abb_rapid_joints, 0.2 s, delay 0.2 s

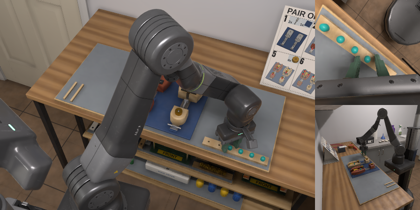R joints 41 36 96 0 48 100, 358 -342 36, 0 0 -100, -63 78 0, 33. Torso joints 453. Base. Camera -282 -285 993, 60 18 -78, 28 -96 0
MoveAbsJ [40.7,36.4,95.9,0.1,47.5,100.1], vmax, fine, tool0;
g_MoveTo 32.5;
Set_torso [453.0];
Set_base [0.0,0.0,0.0];

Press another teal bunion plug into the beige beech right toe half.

MoveAbsJ [40.6,36.4,95.9,-0.2,47.6,100.4], vmax, fine, tool0;
g_MoveTo 0.0;
